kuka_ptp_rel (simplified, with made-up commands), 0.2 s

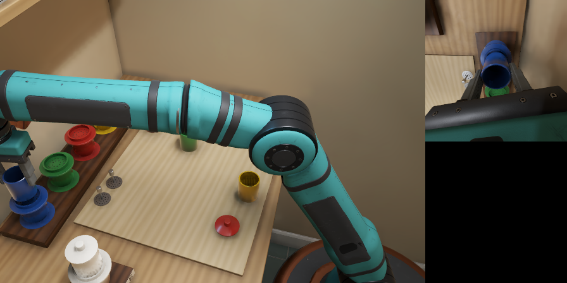R joints -32 25 61 0 94 92, 770 450 157, 0 0 -100, 87 50 0, 51. Camera 125 653 768, 41 -60 -69, -83 -56 0

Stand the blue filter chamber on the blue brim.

PTP_REL {A1 -0.03, A2 -0.17, A3 1.00, A4 0.00, A5 -0.82, A6 0.03}
GRIP(45.1)
